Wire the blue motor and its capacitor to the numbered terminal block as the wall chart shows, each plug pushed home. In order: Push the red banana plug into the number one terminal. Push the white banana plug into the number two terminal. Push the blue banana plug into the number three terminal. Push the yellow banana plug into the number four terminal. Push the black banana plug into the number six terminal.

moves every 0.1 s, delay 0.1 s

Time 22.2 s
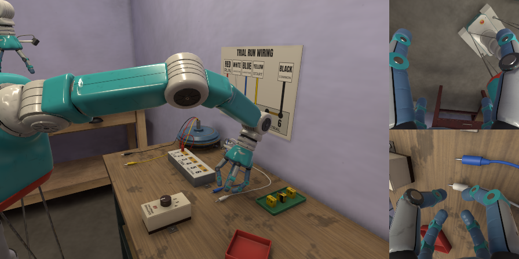C519 R523601404457585470590537475031t500478623i522500623m500523623r478500623e496520383 L327520479500600500599500487126t500573623i573500623m500427623r427500623e262494465

R495514499
R497512498499500501500
R498506499
hold
Ri501500501
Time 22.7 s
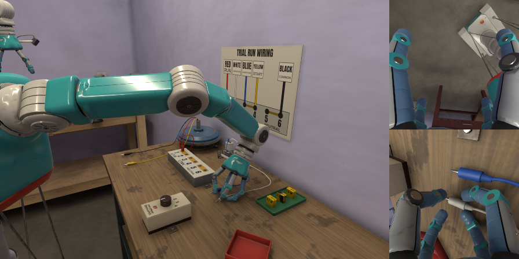C519 R521607404454582467588540475030t500478623i521500622m500522623r478500623e496524386 L327520479500600500599500487126t500573623i573500623m500427623r427500623e262494465

R500500499m500501501
Ri502500501
R500501499m500502501
Rt500504500i498500501m500497501r504500500
R499502500i497500501m500496501r505500500
Rt500504500i496500500r505500500
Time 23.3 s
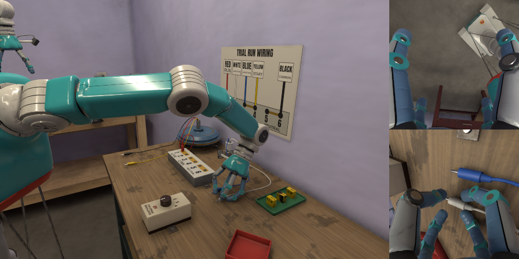C519 R522607404454582467588540475027t500479623i520500623m500520623r479500623e496524386 L327520479500600500599500487126t500573623i573500623m500427623r427500623e262494465

R499501499t500504500i496500500m500496500r505500500
Rt500504500i496500501m500496500r505500500
Rt500504500i502500501m500501500r505500500
Rt500504500r506500499
Rt500504500i503500500r506500500
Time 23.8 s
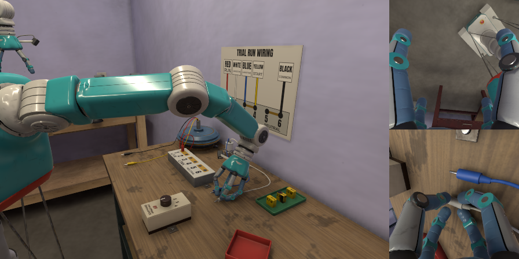C519 R521607404454582467588540475017t500486623i516500623m500516623r486500623e496525386 L327520479500600500599500487126t500573623i573500623m500427623r427500623e262494465

Rt500504500r505500500
Rt500504500r505500500
Rt500504500r506500500
Rt500505500r506500500
Rt500505500r501500499
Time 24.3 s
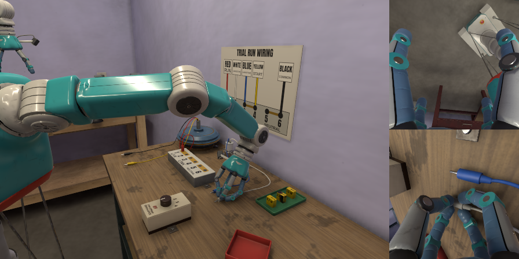C519 R521607404454582467588540475012t500491623i517500622m500517623r492500624e496525386 L327520479500600500599500487126t500573623i573500623m500427623r427500623e262494465

R500500500t500505500
Rt500506496i493500497m500493497r512500494
Ri492500497m500492497r513500494
R500499500t500506496i492500497m500491497r514500494
R500491500501500499500m500494498
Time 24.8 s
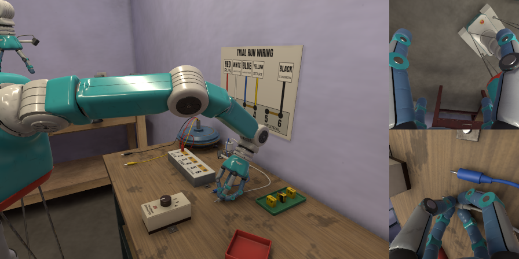C519 R521607404453582467588540475007t500494623i515500622m500514622r493500624e496525386 L327520479500600500599500487126t500573623i573500623m500427623r427500623e262494465

R499481502502501497500
R497467504505502491500t500507496i493500497m500494497
R493458509509503485500i491500496m500492496r514500492
R489453517511504480500t500508495i490500495m500491495r515500491
R486453525512505478500t500509495i489500495m500490495r516500490
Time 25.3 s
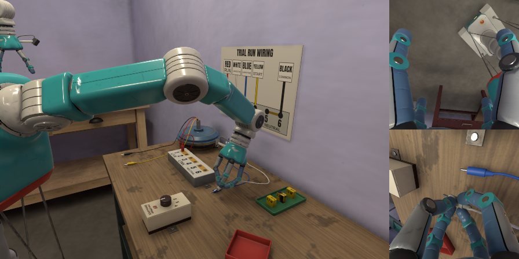C519 R520593407467591476593527475006t500494623i515500622m500513622r495500624e493509370 L327520479500600499599500487126t500573623i573500623m500427623r427500623e262494465

R483458533512505477500t500510494i488500494m500489494r517500489
R479464539512505477500t500511494i487500493m500488494r519500488
R476472544513505477500t500511493i486500492m500487492r520500487
R474479546513505477500t500512493i485500492m500486492r521500486
R473488548512505478500t500513492i484500491m500484491r522500485
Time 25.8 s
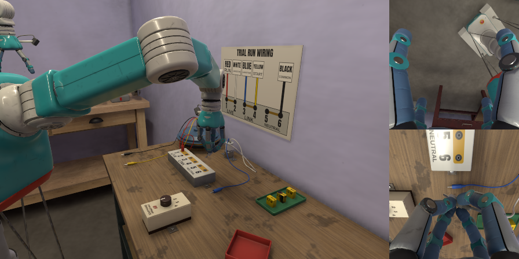C519 R510575428508600500595493469005t500494623i514500622m500513621r495500624e489502360 L327520479500600499599500487126t500573623i573500623m500427623r427500623e262494465

R472495549512506478500t500514491i482500490m500483490r523500484
R471503548513506477500i481500489m500482489r524500483
R471511545513505477500t500515490i480500488m500481488r525500481
R472521540513505478500t500516489i479500487m500480487r526500480
R473528533512505479500i478500486r527500479e504529559
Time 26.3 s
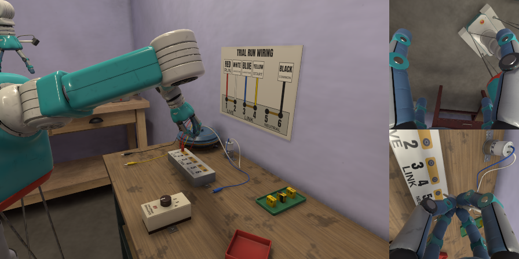C519 R496576453548586519582464456004t500495622i514500622m500512621r495500624e494510381 L327520479500600500599500487126t500573623i573500623m500427623r427500623e261494465

R477529522511504482500t500517488i477500485m500478486r528500478
R484526511509503485500t500518488i476500485m500478485r529500477
R491521502505502491500t500518487i475500484m500477484r530500476
R494515499503501495500
R498507498i475500483
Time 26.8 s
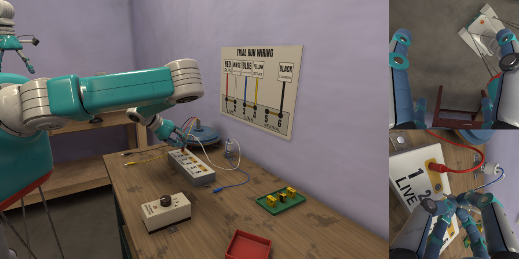C519 R487589462569567527568452445003t500496622i514500622m500512621r495500624e493522399 L327520479500600500599500487126t500573623i573500623m500427623r427500623e262494465

hold
hold
hold
hold
R500499500499500499500
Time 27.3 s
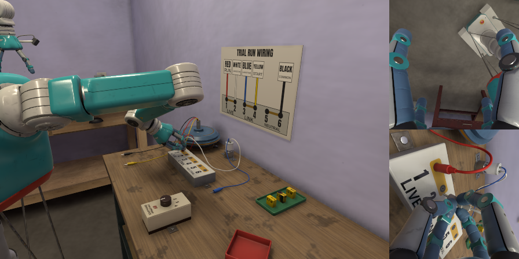C519 R487591461570566527568452444003t500496622i514500622m500512621r495500624e493523399 L327520479500600500599500487126t500573623i573500623m500427623r427500623e262494465

R501500502496500498500
R501501504495500497500
R501502505494500496500
R501501504494500496500
R501501504494500497500
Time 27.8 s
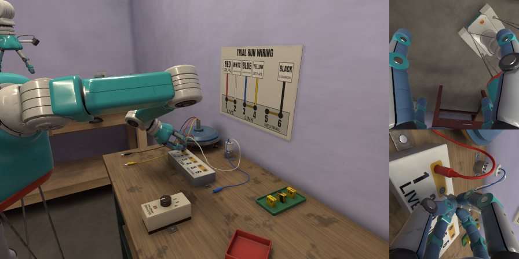C519 R487592463573565522565444449003t500496622i514500622m500512621r495500624e492525404 L327520479500600500599500487126t500573623i573500623m500427623r427500623e262494465

R501502502496500498500
R502503500
R503503498
R502503499
R500504499
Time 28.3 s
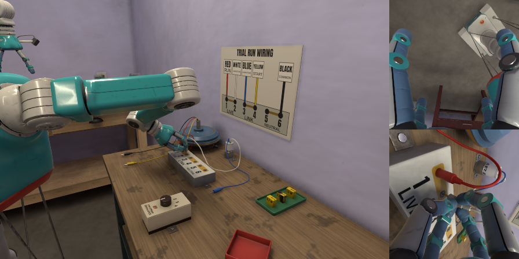C519 R488594464575564519563440451003t500496622i514500622m500512621r495500624e491526406 L327520479500600500599500487126t500573623i573500623m500427623r427500623e262494465

R499504500500500501500
R500505500500500502500t500520485i472500480m500473480r533500471
R500506499t500522483i469500476m500470476r536500467
R501506499500500502500t500524480i467500472m500468472r538500462
R500507499
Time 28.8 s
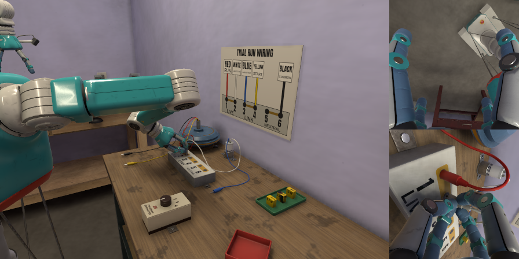C519 R488596464574565519564441451002t500496621i514500622m500512621r495500624e491527406 L327520479500600500599500487126t500573623i573500623m500427623r427500623e262494465

R501508499t500523481i467500473m500468473
R501510499
R501511499
hold
hold
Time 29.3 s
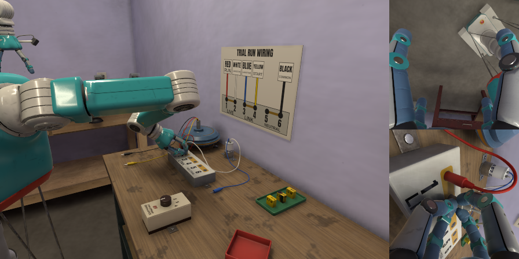C519 R488597464574565519564441451002t500497621i514500622m500512621r495500624e491528406 L326520479500600500599500487126t500573623i573500623m500427623r427500623e262494465

hold
R500505500t500520483i469500475m500470475r535500466
R500503500t500507493i481500488m500482488r519500483
R500501500t500489501i500500499m500501499r494500497
R500500500t500483502i509500502m500510502r483500500
R500499500500499501500t500483503i510500502m500512502r483500501
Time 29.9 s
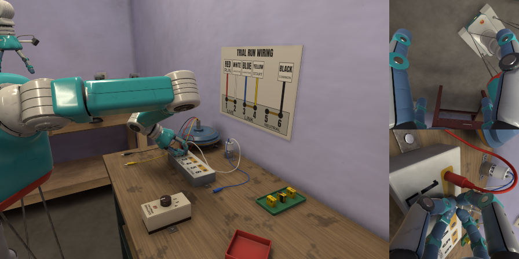C519 R488597464573565519565441451013t500489621i515500621m500515622r491500621e491528406 L327520479500600500599500487126t500573623i573500623m500427623r427500623e262494465

R499496500t500489502i510500502m500511502
R495493498t500491502i508500501m500506501
R491488494500500501500t500493502i506500501m500501500
R493481486498499505500
R500476478495499511500t500499500i499500500m500498500
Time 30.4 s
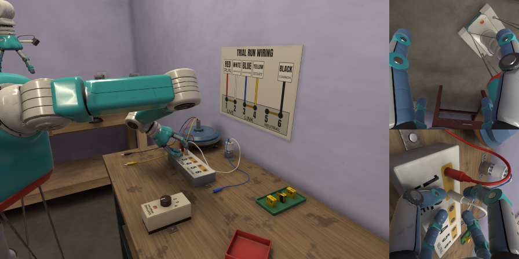C519 R486593461571568519567443453035t500476624i526500624m500524623r478500623e492525403 L327520479500600499599500487126t500573623i573500623m500427623r427500623e262494465

R512476470493498517500t500501500i497500500
R522480465491497521500i496500500
R530484463490497523500
R534488464490497524500
R537492464490497525500
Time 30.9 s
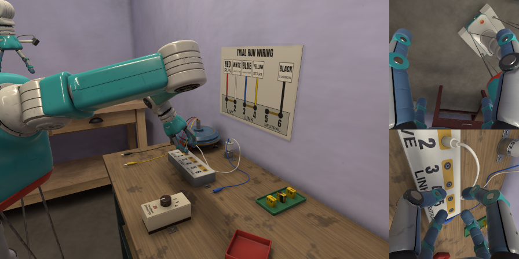C519 R497584444540591508587465464032t500477624i523500624m500522623r478500623e493508374 L327520479500600499599500487126t500573623i573500623m500427623r427500623e262494465

R538495465490497525500
R538499465490497525500
R537503466490497525500
R536508466490497524500
R533513467491496524500
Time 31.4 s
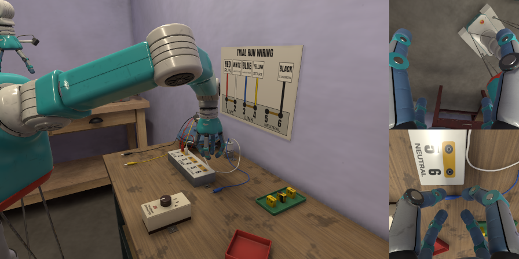C519 R516585425496600491596502472032t500477624i523500624m500522623r478500623e492506368 L327520479500600500599500487126t500573623i573500623m500427623r427500623e261494465

R526518471492496522500
R518521477493497518500
R508520485494498513500
R501515491496499509500
R499507496498499504500
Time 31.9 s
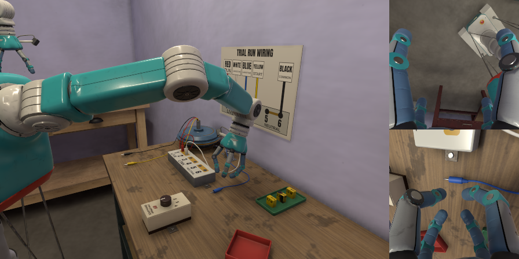C519 R524595414467592479593528474032t500477624i523500624m500522623r478500623e495515379 L327520479500600500599500487126t500573623i573500623m500427623r427500623e261494465

hold
hold
R500499500
R500500500500500500500
R498502500499500502500
R495505501497500505500e500506511
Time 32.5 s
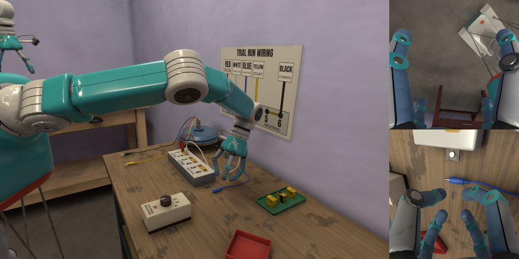C519 R524596414466591478592528474032t500477624i523500624m500522623r478500623e495517380 L327520479500600500599500487126t500573623i573500623m500427623r427500623e262494465

R493510502495500507500e501511520
R492514503494499509500e500518522
R492517501495499509500
R493518500496499507500
R495515499
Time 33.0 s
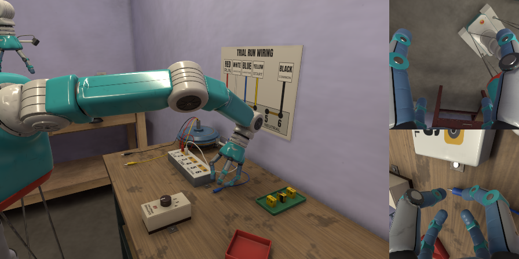C519 R520603415454583470588539472032t500477624i523500624m500522623r478500623e496526390 L327520479500600499599500487126t500573623i573500623m500427623r427500623e261494465

R496511498499500501500
R498506498
Ri501500500
hold
Ri503500501m500502501
Rt500505500i498500501m500498501r504500500
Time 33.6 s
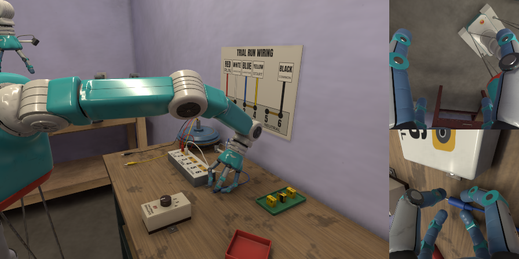C519 R518607415452582468587540472030t500477624i520500622m500520622r478500623e495528391 L327520479500600500599500487126t500573623i573500623m500427623r427500623e261494465

Rt500506500i497500501m500497501r505500500
Rt500506500i497500501m500496501r505500500
Rt500506500i496500501m500496501r505500500
Rt500506500i496500501m500496501r505500500
Rt500506500i501500500m500501500r505500500
Rt500506500r506500500
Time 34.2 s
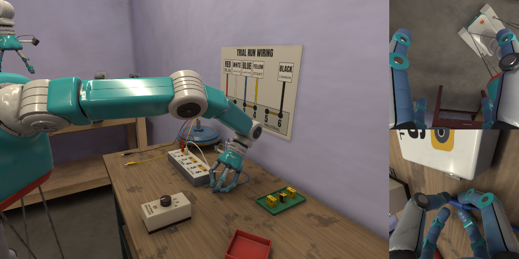C519 R518607415452582468587540472016t500487624i515500624m500515624r484500623e495528391 L327520479500600500599500487126t500573623i573500623m500427623r427500623e261494465

Rt500506499r506500499
Rt500506500m500501500r506500500
Rt500506500r506500500
Rt500501500r505500500
Rt500499499r507500499
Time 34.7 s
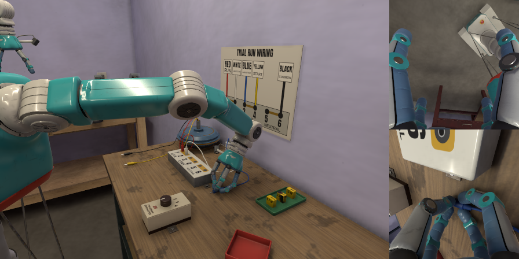C519 R518607415452582468587540472010t500493624i517500623m500516623r491500624e495528391 L327520479500600500599500487126t500573623i573500623m500427623r427500623e261494465

Rt500508495i492500496m500491496r510500494
hold
R500499500i492500497
R499491500501500499500m500494498
R499481501502501497500m500494497
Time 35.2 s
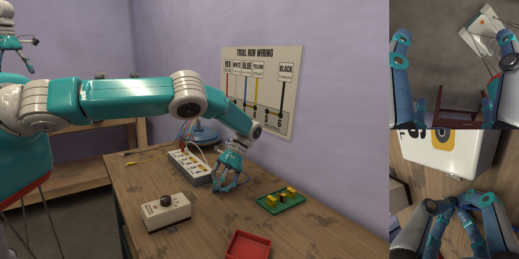C519 R518607415452582468587540472006t500495623i515500622m500514622r493500623e496526390 L327520479500600500599500487126t500573623i573500623m500427623r427500623e262494465

R498472502505502491500t500507496m500493496r510500494
R496465505508503485500t500508496i492500497m500491496r511500494
R493460509510504480500i491500496m500490496r512500493
R491458514511504478500t500509495i490500495m500489495r513500492
R488461519512504477500t500510494i489500494m500488494r515500491
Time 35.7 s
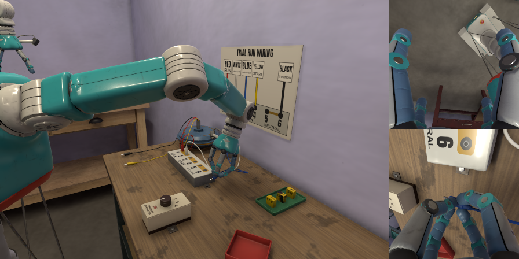C519 R517591418473594481593521471005t500496623i514500622m500514622r493500623e493508371 L327520479500600499599500487126t500573623i573500623m500427623r427500623e262494465

R485465524512504477500t500511494i487500493m500487493r516500490
R483471529512505477500t500512493m500486492r517500489
R481476533512505477500t500512492i486500492m500484491r518500488
R478484535512504478500t500513492i485500491m500483490r520500487
R477492536512504478500t500514491i483500490m500482489r521500486
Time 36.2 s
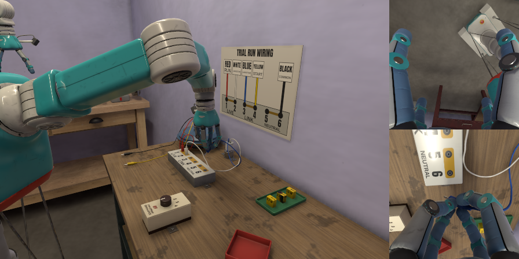C519 R509575434515599504593488465003t500497622i513500622m500513622r493500623e490503363 L327520479500600499599500487126t500573623i573500623m500427623r427500623e262494465

R475502536511505477500t500514491i482500490m500481489r522500485
R475510534511505477500t500515490i481500489m500480488r523500484
R476519528512505477500i480500488m500479487r524500483
R477525521512505478500t500516489i479500487m500478486r525500482
R482526513511504481500t500517488i479500485m500477484r526500480e505525540
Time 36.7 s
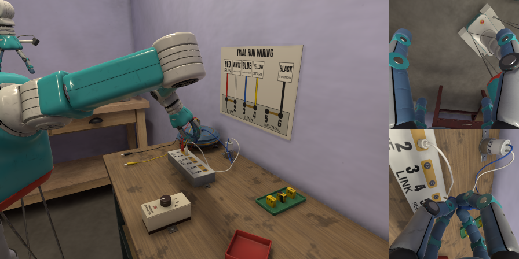C519 R496580451554582520578460452002t500498622i513500622m500513622r493500623e494511381 L327520479500600500599500487126t500573623i573500623m500427623r427500623e261494465

R487523506509503485500t500517487i478500484m500476483r527500479
R491518501506501490500t500518487i477500484m500475483r528500478
R494513498503501495500t500518486i476500483m500474482r529500477
R497506498t500519486i475500482m500473481r530500476
R499501499t500517487i477500484m500475483r528500478
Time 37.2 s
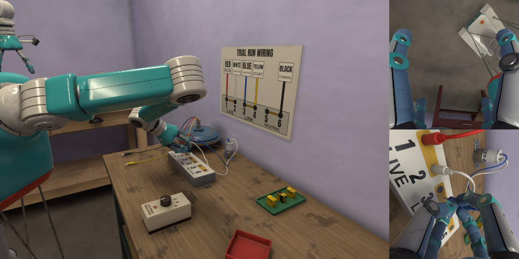C519 R491590454570567526567452444001t500498621i512500622m500513622r493500623e495520391 L327520479500600500599500487126t500573623i573500623m500427623r427500623e261494465

hold
hold
R501499500500500499500
R501501502
R501502503500500499500i477501484
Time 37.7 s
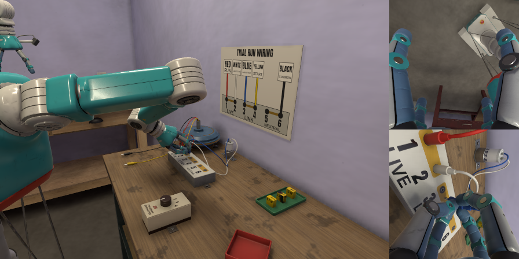C519 R491591454570566526567451444001t500499621i512500622m500513622r493500623e495520392 L327520479500600500599500487126t500573623i573500623m500427623r427500623e261494465

R502502503501500499500i477501484
R501502503501500498500i477501484
R501502503i477501484
R501502502500500499500i477501484m499475482
R502503500i477501484m499475482
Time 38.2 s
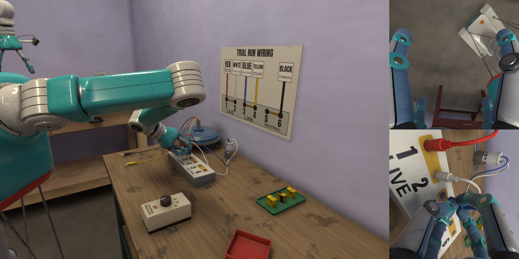C519 R492593456572564527566450444001t500499621i512500622m500513622r493500623e495522394 L327520479500600500599500487126t500573623i573500623m500427623r427500623e261494465

R503504498i477501484m499474482
R502504498i477501484m499474482
R500504499500500501500m500475483
R501506499500500502500t500519485i473500480m500472479r531500474
R502506499500500502500t500521482i471500476m500469475r533500470
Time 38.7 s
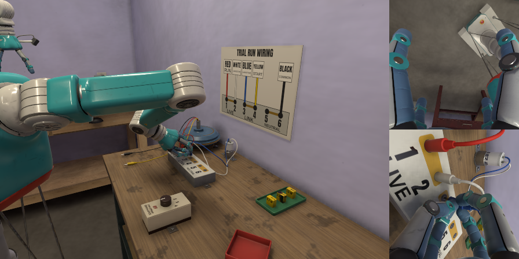C519 R492595456572564527566450444001t500499621i512500622m500514622r493500623e495523394 L327520479500600500599500487126t500573623i573500623m500427623r427500623e261494465

R501506498t500523480i468500473m500466472r536500466
R501506499499500502500
R501507499
R502509499r535500466
R502510498
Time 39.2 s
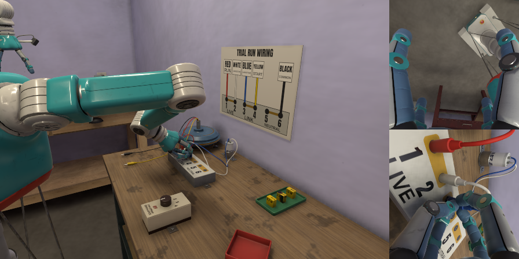C519 R492596456570566528567452444001t500500621i512500621m500514622r493500623e495524394 L326520479500600500599500487126t500573623i573500623m500427623r427500623e261494465

R502511498t500522481
R502508499m500466471
hold
R502508499499500501500
hold
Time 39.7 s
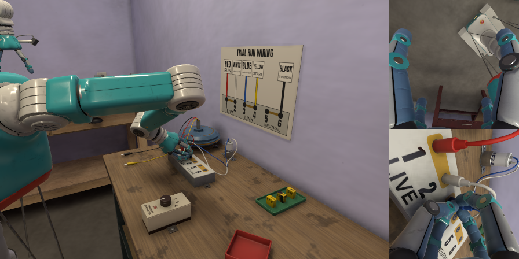C519 R492597456570565528567452443001t500500620i512500621m500514622r493500623e495524394 L326520479500600500599500487126t500573623i573500623m500427623r427500623e261494465

Rm500466472r535500467
R502506499t500514488i475500481m500472480r527500477
R501504499t500495499i493500495m500490494r506500493
R501502500t500482502i508500501m500506500r487500500
R500500500t500483502i511500502m500509501r485500501
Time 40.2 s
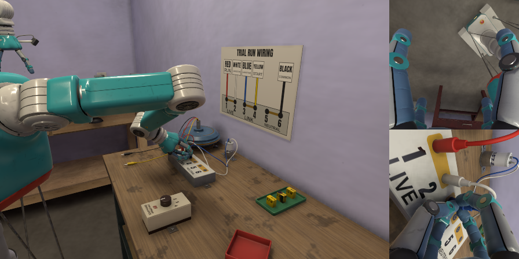C519 R492598456570566527567452443004t500497620i513500621m500514622r492500622e495524394 L327520479500600500599500487126t500573623i573500623m500427623r427500623e261494465

R500498500t500483503i512500503m500510502
R499497500m500509502r486500503
R495494498t500493502i503500501m500504501r486500503
R490491496t500494501m500500501r487500502
R484486496498499505500t500497501i499500500m500498500r490500502
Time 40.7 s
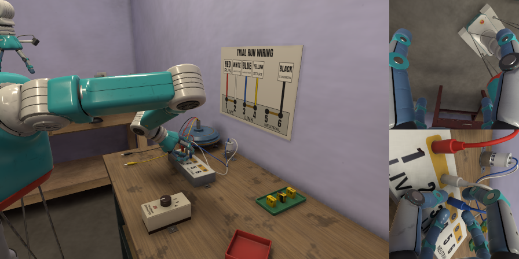C519 R491596456570566527567452444033t500478623i524500624m500525623r478500623e495523394 L327520479500600500599500487126t500573623i573500623m500427623r427500623e261494465

R479482496496499510500t500501500r499500501
R474480497494499516500t500501500r504500500
R470480499492499521500
R466482503490498523500r504500499
R464484505490498524500
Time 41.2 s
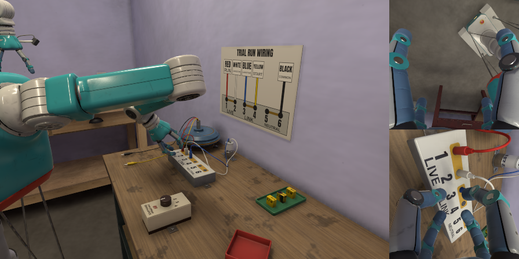C519 R478587455549585520579466450032t500477623i523500623m500523623r476500624e494516392 L327520479500600500599500487126t500573623i573500623m500427623r427500623e261494465

R464488506490498524500
R464493507490498524500e497497512
R463498509490499525500e497502516
R463502509490499525500e496506519
R466510508490498524500
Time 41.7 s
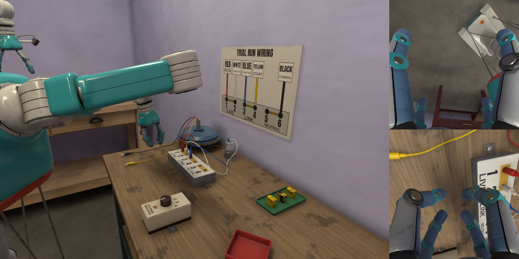C519 R457584459507600503590495457033t500477623i523500623m500523623r477500623e492516399 L327520479500600500599500487126t500573623i573500623m500427623r427500623e261494465

R468516507491498524500
R474521504492499522500
R482522501493499519500
R489518499494499514500
R494512498496499510500
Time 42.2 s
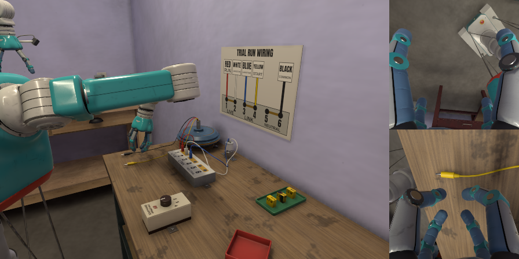C519 R442594461469594487588524458033t500477623i523500623m500523623r477500623e491525406 L327520479500600500599500487126t500573623i573500623m500427623r427500623e262494465

R497506498
hold
R499499499
hold
hold
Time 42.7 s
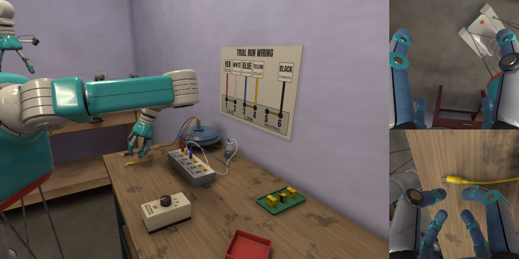C519 R441597460463592485586528458033t500477623i523500623m500523623r477500623e491526406 L327520479500600500599500487126t500573623i573500623m500427623r427500623e262494465

hold
R498501501499500503500
R495504502498501505500
R492509503497501508500
R491512503497501511500
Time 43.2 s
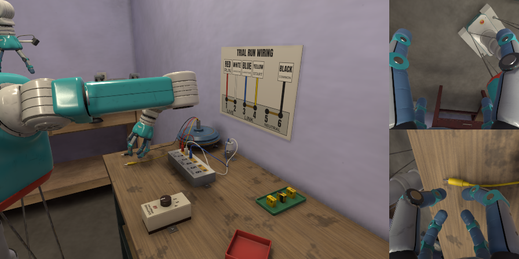C519 R439598461458589483584531457033t500477623i523500623m500523623r477500623e491529408 L327520479500600500599500487126t500573623i573500623m500427623r427500623e262494465

R491515502497501510500
R493516501497501508500
R494514501
R496511500
R498506499
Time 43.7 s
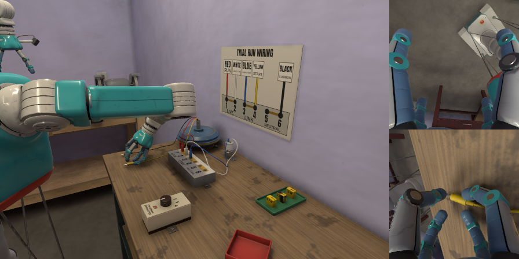C519 R435606462446582480579540454033t500477623i523500623m500523623r477500623e489536410 L327520479500600499599500487126t500573623i573500623m500427623r427500623e262494465

R499502498
hold
hold
Ri502500501m500502501
R499502498t500505500i497500501m500497501r504500500
Ri496500501m500496501r505500500
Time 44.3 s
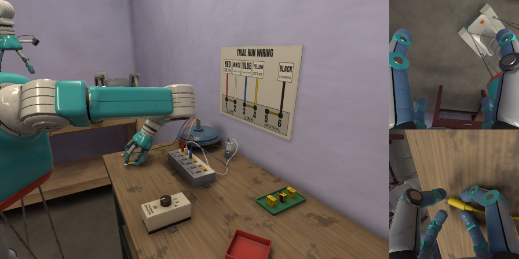C519 R435607463446582480579540454029t500478623i520500623m500520623r478500623e489537410 L327520479500600500599500487126t500573623i573500623m500427623r427500623e262494465

Rt500505500r505500500
R500501499t500506500i496500500m500496500r505500500
Rt500505500r505500500
Rt500505500i501500500m500501500r505500500
Rt500506500r506500500
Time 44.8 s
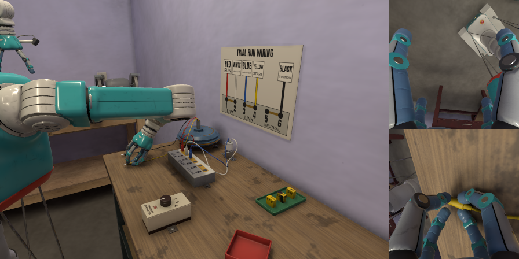C519 R435607463446582480579540454016t500486623i516500623m500516623r485500623e489537411 L327520479500600500599500487126t500573623i573500623m500427623r427500623e262494465

Rt500505500r506500500
Rt500506500r506500500
Rt500506500r506500500
Rt500506500r506500500
Rt500501499r507500499
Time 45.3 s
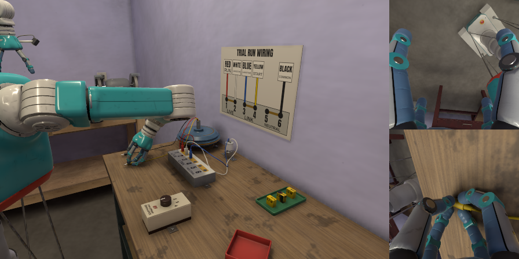C519 R435607463446582480579540454010t500493624i516500623m500517623r491500624e489537411 L327520479500600500599500487126t500573623i573500623m500427623r427500623e262494465

Rt500507496i492500497m500492497r510500494
Ri491500496m500491496r510500493
R500499498t500507496
R501491499500500499500i493500497m500494497
R502481499501500497500i494500497
